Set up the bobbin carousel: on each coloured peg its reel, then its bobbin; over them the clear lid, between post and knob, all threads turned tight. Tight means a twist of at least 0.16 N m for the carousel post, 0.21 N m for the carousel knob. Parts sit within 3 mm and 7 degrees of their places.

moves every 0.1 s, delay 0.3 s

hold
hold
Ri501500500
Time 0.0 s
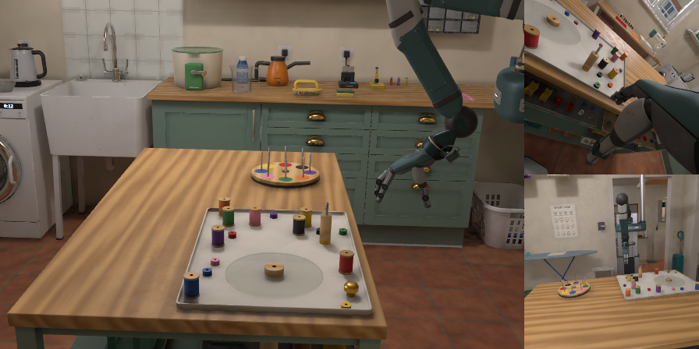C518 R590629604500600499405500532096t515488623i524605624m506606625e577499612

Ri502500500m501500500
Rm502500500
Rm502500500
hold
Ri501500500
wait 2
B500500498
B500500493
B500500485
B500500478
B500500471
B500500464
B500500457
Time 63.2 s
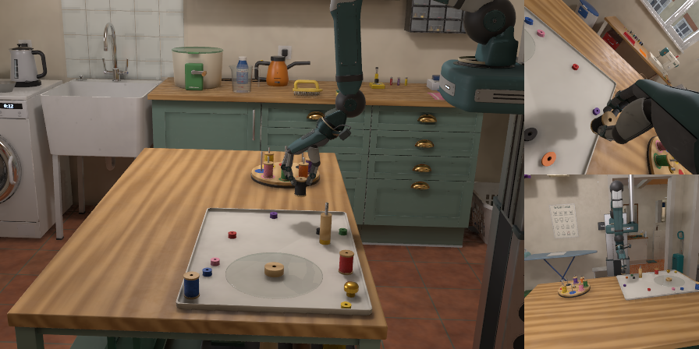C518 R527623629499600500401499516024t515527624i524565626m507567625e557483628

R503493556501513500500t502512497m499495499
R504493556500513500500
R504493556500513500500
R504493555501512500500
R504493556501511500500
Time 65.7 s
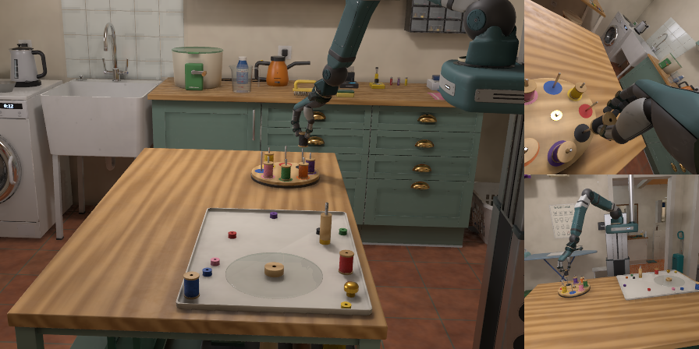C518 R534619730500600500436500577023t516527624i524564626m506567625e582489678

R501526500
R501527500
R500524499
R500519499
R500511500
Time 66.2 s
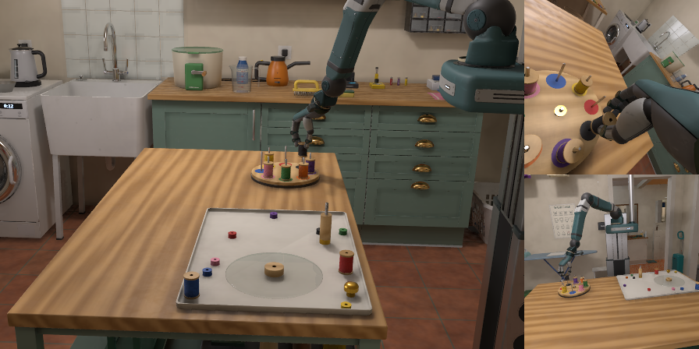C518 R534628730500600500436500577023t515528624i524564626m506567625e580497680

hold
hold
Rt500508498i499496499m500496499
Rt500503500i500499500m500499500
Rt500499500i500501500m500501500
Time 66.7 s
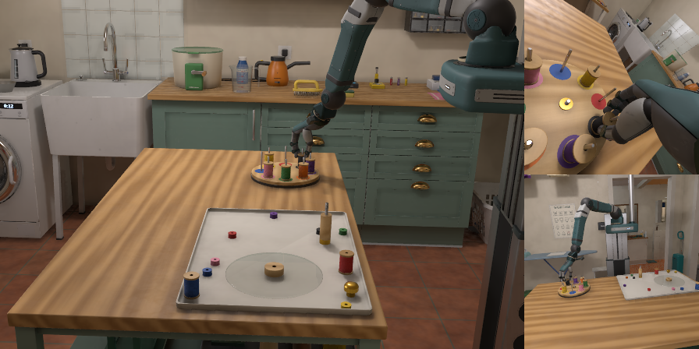C518 R534636730500600500436500577023t515527624i524564625m506567625e579504681

Rt500497500i500503500m500503500
Rt500495500i500505500m500505500
R500500500t500495500i500508500m500506500
Rt500497500i500506500m500503500
hold
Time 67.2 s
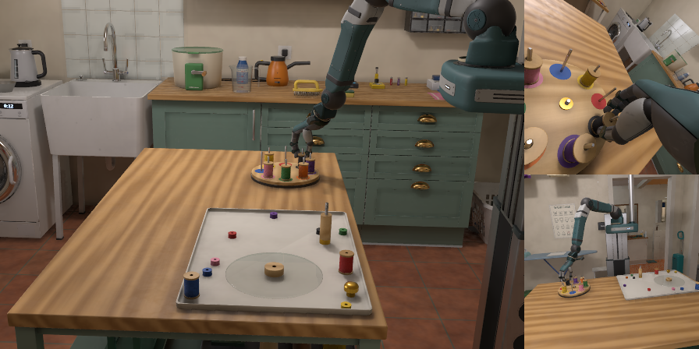C518 R534637730500600500436500577027t515525624i524566626m506569625e579504681

hold
hold
R500482500t500496500i500503500m500503500
R500465497
R502461482500498500500t500497500
R504468465500496500500
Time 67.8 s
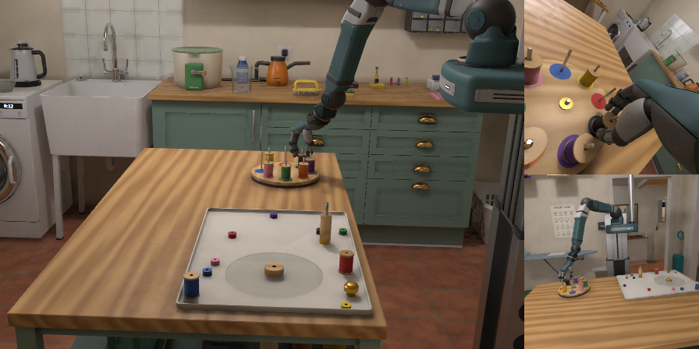C518 R534636730500600500436500577036t515521624i524573626m506573625e579504681

R505478453500494500500
R505488447500493499500
R505494443499492499500
R505497442499492500500
R505498442499491500500
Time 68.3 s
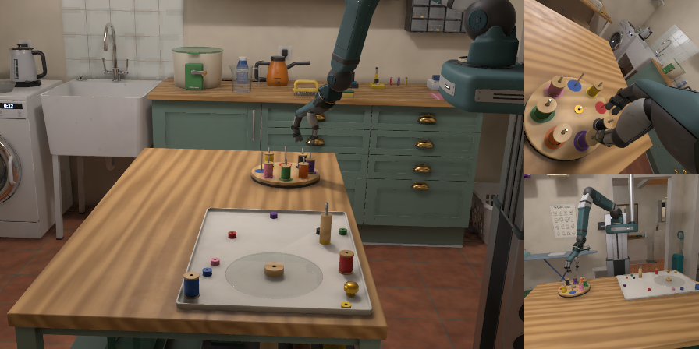C518 R536619715500600501431499573043t515518624i524575626m506576625e580486674

R505499442499491500500
R504500441499490500500
R504501441500489500500
R504500441500488500500
R505500441499487500500
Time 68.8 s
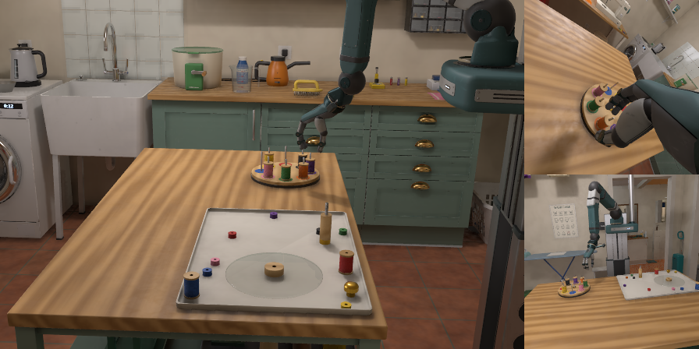C518 R539618685500600501421499561043t515518624i524575626m506576625e575478663

R505501441499487500500
R504501441499486500500
R504501441499485500500
R505501440500484500500
R505501440500483500500
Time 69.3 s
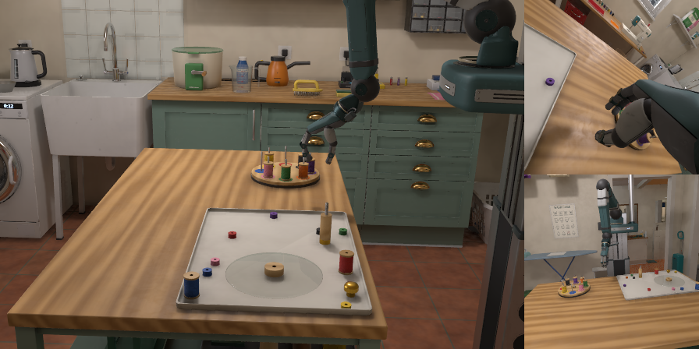C518 R541618654500600501409499541043t515518624i524575626m506576625e566477649

R505501440499482500500
R505501440499482500500
R505501440499482500500
R506501440499482499500
R506501439499481500500
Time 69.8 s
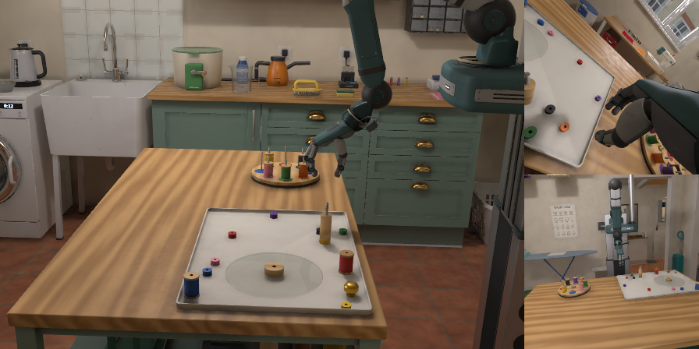C518 R544618624500600501401499511043t515518624i524575626m506576625e559479628

R506501439499481500500
R506502439499482500500
R506502440499482500500
R506503440499483500500
R506505440499483499500
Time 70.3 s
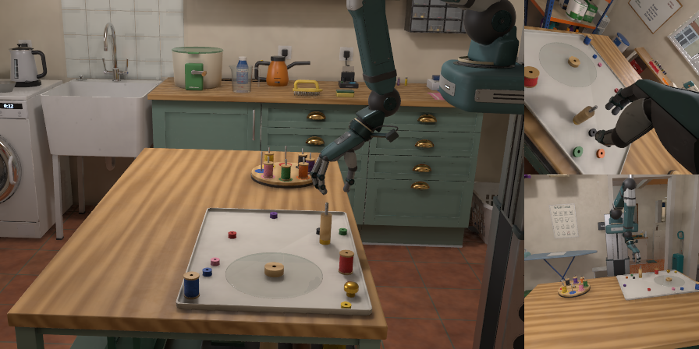C518 R546619593500600501403500477043t515518624i524575626m506576625e559479603

R506508440500484500500
R506513442499486500500
R506520448499488500500
R504527467500492500500
R502530486
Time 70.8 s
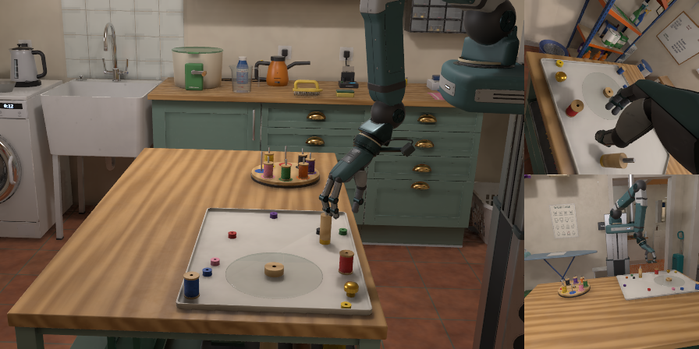C518 R548622563500600501414500449043t515518624i524575626m506576625e566481580

R500520496499500500500
hold
hold
R501500500
R500501500
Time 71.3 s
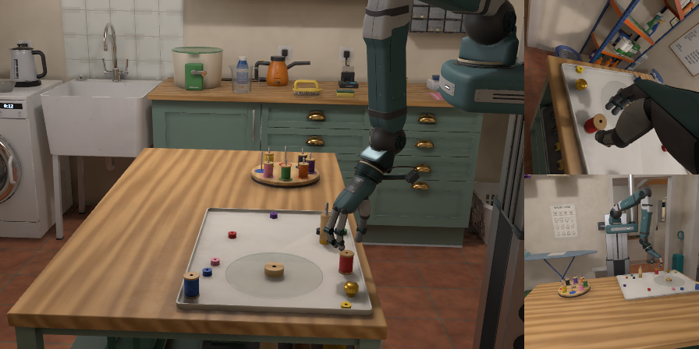C518 R549634552500600500419500441043t515518624i524575626m506576625e567493569

R499508499
R499515498
R500517498
R500514499
R500508500
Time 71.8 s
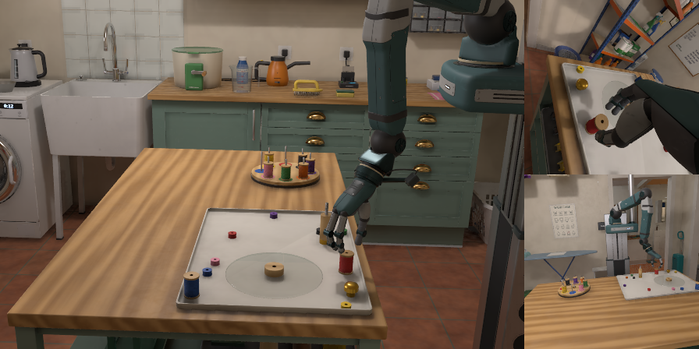C518 R549636551500600500419500441043t515518624i524575626m506576625e567494569

R500503501
hold
hold
Rt500506500i500494500m500495500
hold
Ri500494500m500495500
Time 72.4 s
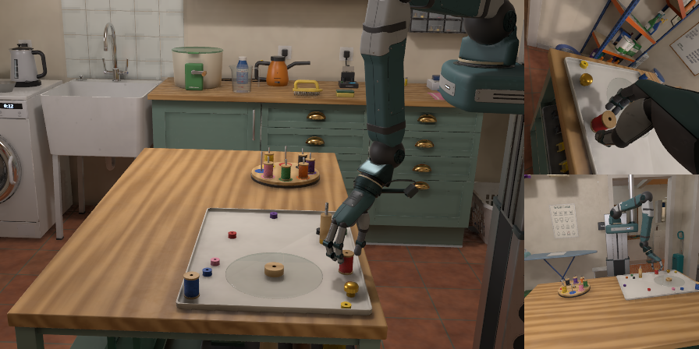C518 R549641551500600500419500441043t515518624i524575626m506576625e566500568

Rt500504500i500494500m500495500
Rt500504500i500494500m500495500
Rt500504500i500494500m500495500
Rt500499500i500499500m501495500
Rt500502499i499497499m500499499
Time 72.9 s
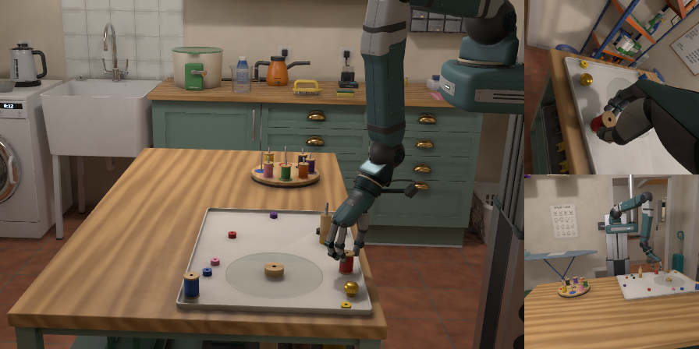C518 R549641551500600500419500441029t515524624i524568626m506569625e566500568

Rt501507499i499496499m500498499
Rt501510498i499495499
R500497500m500498499
R500482500m500497499
R500465500
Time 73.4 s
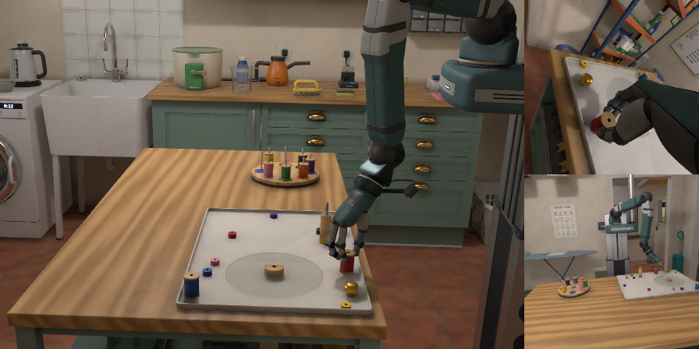C518 R549641551500600500419500441026t515525624i524565626m506566625e566500568

R500453501t501508498i499494498
R500449506500501500500
R496457523500505500500t501509498m500496499
R493469540500510499500t501511498i499493499
R491481551500514499500
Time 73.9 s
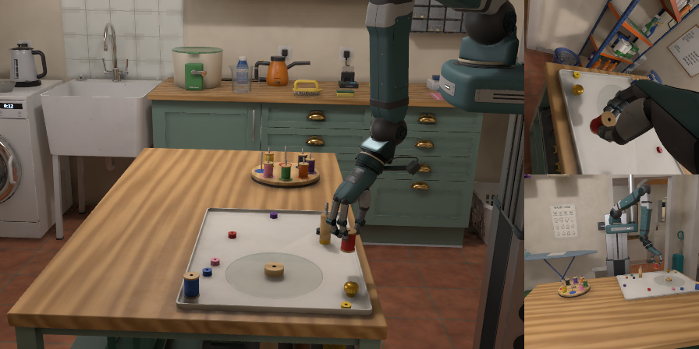C518 R549625551499600500419499441025t515525624i524565626m506566625e569487570

R490488555500515500500
R489493557501516500500i499493498
R489496558501517500500
R489497559501517500500
R489498560501517500500
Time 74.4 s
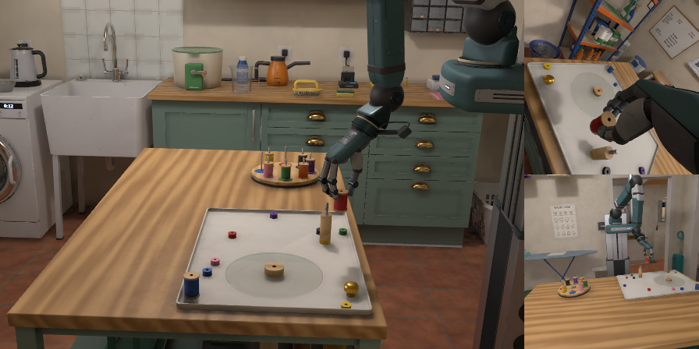C518 R546612574500600499408500460025t515526624i524565626m506566625e569472586

R490500560501518500500
R490501560500518500500
R489501560501518500500
R489501561501517500500
R490501561501517500500
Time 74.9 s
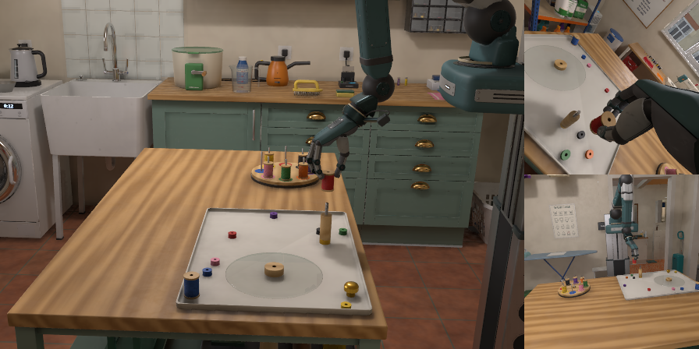C518 R541611603500600499400500491025t515526624i524565626m506566625e564470607

R490501561501517500500
R490501561501516501500
R491502560501515500500
R491502560501515500500
R490501561501514500500
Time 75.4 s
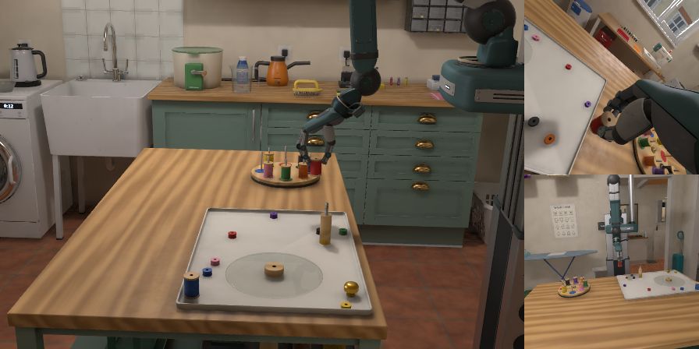C518 R536611633500600500402500522025t515526624i524565626m506566625e565470629

R491500561501513500500
R491501560501512500500
R491501559500512500500
R492501559500511500500
R492501559501510500500
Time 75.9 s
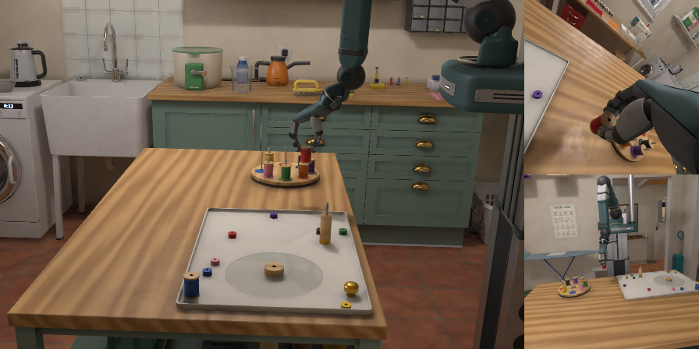C518 R532611664500600500411500546025t515526624i524565626m506566625e570471647

R492501559501509500500
R492501558501509500500
R491501558501508501500
R492502557501508500500
R492503557500507500500
